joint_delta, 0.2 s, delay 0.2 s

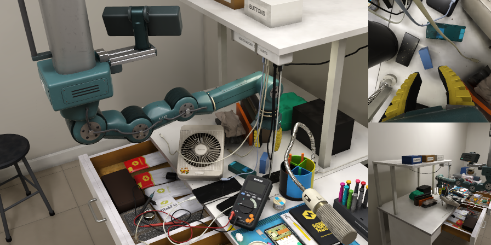R joints 1 70 17 11 0 -98 139, 597 -72 81, 0 0 -100, -64 77 0, 43. Torso joints 135. Base. Camera -192 -1179 1006, 34 79 -52, 90 -43 -6

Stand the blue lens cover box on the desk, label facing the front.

R509405584514500498486499 B500500500
